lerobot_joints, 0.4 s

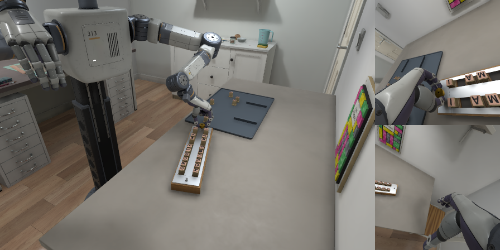R joints 98 74 -63 120 -97 93 -137, 469 -328 1261, 0 0 -100, 100 0 0, 96, tips 15 -12 123, 21 106 124, 4 106 125, -13 107 122, -28 104 102. L joints 75 42 -102 116 42 -101 133, 480 212 915, 0 0 -100, -60 -80 0, 20, tips 16 -29 125, 24 -65 125, 6 -65 125, -10 -40 66, -22 -39 59. Torso joints 772. Base. Camera 1046 -487 1434, -59 63 -50, 73 69 1
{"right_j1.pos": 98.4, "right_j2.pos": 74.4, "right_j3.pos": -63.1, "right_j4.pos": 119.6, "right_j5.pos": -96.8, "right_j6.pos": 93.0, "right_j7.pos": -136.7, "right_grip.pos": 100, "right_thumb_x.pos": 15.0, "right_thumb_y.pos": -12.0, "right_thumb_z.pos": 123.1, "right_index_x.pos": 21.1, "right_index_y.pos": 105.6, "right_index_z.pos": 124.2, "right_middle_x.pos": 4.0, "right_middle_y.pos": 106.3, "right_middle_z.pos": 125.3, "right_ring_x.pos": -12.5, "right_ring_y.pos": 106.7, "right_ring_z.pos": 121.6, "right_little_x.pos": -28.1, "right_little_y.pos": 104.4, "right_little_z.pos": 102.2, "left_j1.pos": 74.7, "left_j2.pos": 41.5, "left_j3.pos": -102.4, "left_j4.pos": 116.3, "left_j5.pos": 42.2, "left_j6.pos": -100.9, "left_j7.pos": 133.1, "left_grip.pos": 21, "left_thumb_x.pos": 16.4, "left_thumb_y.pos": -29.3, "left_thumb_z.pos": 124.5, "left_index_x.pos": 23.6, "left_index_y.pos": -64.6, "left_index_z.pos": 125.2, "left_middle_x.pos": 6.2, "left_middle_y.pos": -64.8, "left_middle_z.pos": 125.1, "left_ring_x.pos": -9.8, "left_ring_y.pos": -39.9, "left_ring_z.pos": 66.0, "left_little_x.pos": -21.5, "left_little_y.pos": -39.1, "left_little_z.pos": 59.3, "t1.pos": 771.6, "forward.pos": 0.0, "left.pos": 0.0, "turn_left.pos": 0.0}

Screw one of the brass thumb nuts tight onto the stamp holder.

{"right_j1.pos": 98.3, "right_j2.pos": 74.4, "right_j3.pos": -63.1, "right_j4.pos": 119.5, "right_j5.pos": -96.9, "right_j6.pos": 92.9, "right_j7.pos": -136.8, "right_grip.pos": 100, "right_thumb_x.pos": 14.9, "right_thumb_y.pos": -12.0, "right_thumb_z.pos": 123.1, "right_index_x.pos": 21.1, "right_index_y.pos": 105.6, "right_index_z.pos": 124.2, "right_middle_x.pos": 3.9, "right_middle_y.pos": 106.3, "right_middle_z.pos": 125.3, "right_ring_x.pos": -12.6, "right_ring_y.pos": 106.7, "right_ring_z.pos": 121.6, "right_little_x.pos": -28.1, "right_little_y.pos": 104.4, "right_little_z.pos": 102.2, "left_j1.pos": 79.6, "left_j2.pos": 52.8, "left_j3.pos": -110.6, "left_j4.pos": 124.1, "left_j5.pos": 29.2, "left_j6.pos": -75.7, "left_j7.pos": 104.2, "left_grip.pos": 4, "left_thumb_x.pos": 16.5, "left_thumb_y.pos": -33.7, "left_thumb_z.pos": 123.0, "left_index_x.pos": 23.5, "left_index_y.pos": -62.8, "left_index_z.pos": 124.5, "left_middle_x.pos": 6.3, "left_middle_y.pos": -62.5, "left_middle_z.pos": 123.9, "left_ring_x.pos": -9.7, "left_ring_y.pos": -39.8, "left_ring_z.pos": 64.7, "left_little_x.pos": -20.4, "left_little_y.pos": -39.1, "left_little_z.pos": 57.5, "t1.pos": 771.7, "forward.pos": 0.0, "left.pos": -0.1, "turn_left.pos": 0.0}
